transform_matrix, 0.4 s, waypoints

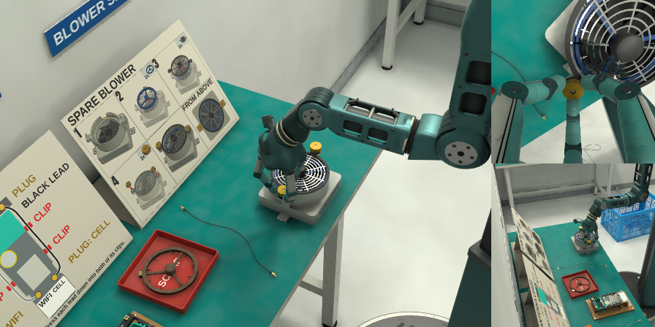R 343 181 90, 0 0 -100, -74 -68 0, 22, tips 0 -19 152, 16 9 152, -17 10 152. Camera -400 712 1076, 61 -36 -70, -57 -82 -7
matrix: 0.678 -0.735 0.000 0.343 -0.735 -0.678 0.002 0.181 -0.002 -0.001 -1.000 0.090; gripper: 0.022; thumb: 0.000 -0.019 0.152; index: 0.016 0.009 0.152; middle: -0.017 0.010 0.152

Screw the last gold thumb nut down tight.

matrix: 0.680 -0.733 -0.001 0.344 -0.733 -0.680 0.001 0.181 -0.001 0.000 -1.000 0.090; gripper: 0.029; thumb: 0.000 -0.024 0.152; index: 0.021 0.012 0.152; middle: -0.020 0.012 0.152
